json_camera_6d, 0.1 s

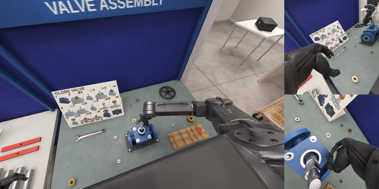R 23 193 679, 21 85 48, -42 -37 83, 5, tips 15 26 90, 17 49 92, 6 38 53, -8 36 47, -18 35 43. L -475 364 404, 38 46 80, -3 88 -48, 47, tips 13 -10 104, 20 -69 105, 5 -69 105, -8 -34 55, -18 -33 50. Base. Head -18 53. Camera 802, 0 -60 -80
{"right": {"position": [0.023, 0.193, 0.679], "rotation": [-0.883, 0.376, -0.280, -0.419, -0.368, 0.830], "gripper": 0.005, "thumb": [0.015, 0.026, 0.090], "index": [0.017, 0.049, 0.092], "middle": [0.006, 0.038, 0.053], "ring": [-0.008, 0.036, 0.047], "little": [-0.018, 0.035, 0.043]}, "left": {"position": [-0.475, 0.364, 0.404], "rotation": [0.924, -0.157, -0.349, -0.033, 0.876, -0.481], "gripper": 0.047, "thumb": [0.013, -0.010, 0.104], "index": [0.020, -0.069, 0.105], "middle": [0.005, -0.069, 0.105], "ring": [-0.008, -0.034, 0.055], "little": [-0.018, -0.033, 0.050]}, "base": [0.000, 0.000, 0.000], "head": [-0.317, 0.924]}

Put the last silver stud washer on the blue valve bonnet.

{"right": {"position": [0.022, 0.194, 0.681], "rotation": [-0.887, 0.351, -0.299, -0.424, -0.363, 0.830], "gripper": 0.000, "thumb": [0.015, 0.032, 0.087], "index": [0.017, 0.041, 0.088], "middle": [0.006, 0.038, 0.053], "ring": [-0.008, 0.036, 0.048], "little": [-0.018, 0.035, 0.043]}, "left": {"position": [-0.475, 0.364, 0.404], "rotation": [0.924, -0.157, -0.349, -0.033, 0.876, -0.481], "gripper": 0.046, "thumb": [0.013, -0.009, 0.104], "index": [0.020, -0.069, 0.105], "middle": [0.005, -0.068, 0.105], "ring": [-0.008, -0.034, 0.056], "little": [-0.017, -0.032, 0.050]}, "base": [0.000, 0.000, 0.000], "head": [-0.317, 0.924]}
